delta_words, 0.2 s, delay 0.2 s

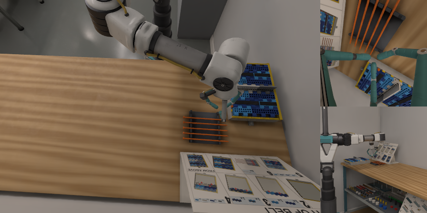R 253 601 190, 21 95 -24, 16 21 97, 17, tips 0 -15 167, 14 8 167, -12 7 167. Base. Camera 682, 0 94 34, 100 0 0

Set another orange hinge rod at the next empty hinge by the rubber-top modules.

R left 48 down 52 near 13 tipnear 1 ccw 2 tipleft 14 open 1t500499501i500500501m499501501 B500500500
